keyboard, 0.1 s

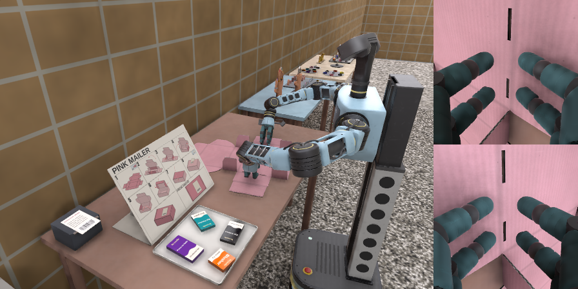R 248 747 1472, -21 76 -61, -24 -65 -72, 20, tips 19 -18 131, 19 18 131, -19 18 131, -19 -18 131. L 156 746 1192, 21 76 61, -24 65 -72, 20, tips 19 18 131, 19 -18 131, -19 -18 131, -19 18 131. Base. Camera 789, -1 46 89, 100 2 0

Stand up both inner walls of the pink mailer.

R> d7 r1 w19 k1 L> a6 r1 s19 i1
